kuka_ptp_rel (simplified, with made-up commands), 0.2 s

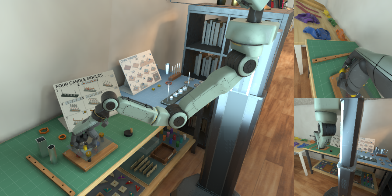R joints 38 45 73 -4 -82 15, 689 -457 134, 6 7 -100, 63 -78 -1, 3, tips 23 39 128, 24 69 130, 8 54 76, -13 52 67. Torso joints 630. Base. Camera 1155 209 821, -72 -51 -47, -59 81 3

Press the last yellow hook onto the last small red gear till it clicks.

PTP_REL {A1 3.23, A2 2.06, A3 -6.73, A4 1.27, A5 4.71, A6 -2.21}
GRIP(0.0)
